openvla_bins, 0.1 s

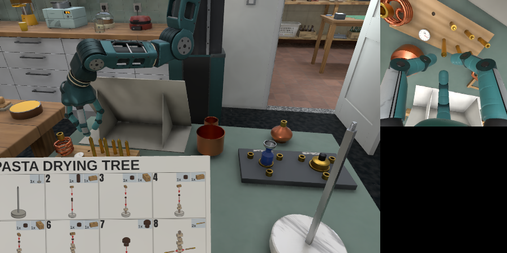R -321 6 770, 1 86 51, 97 11 -19, 28, tips 0 -22 152, 19 11 152, -19 11 152. Base. Camera 550, -1 -86 -51

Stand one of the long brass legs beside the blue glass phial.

128 128 128 128 128 128 48 128 128 128 128 128 128 128 128 128 128 128 128
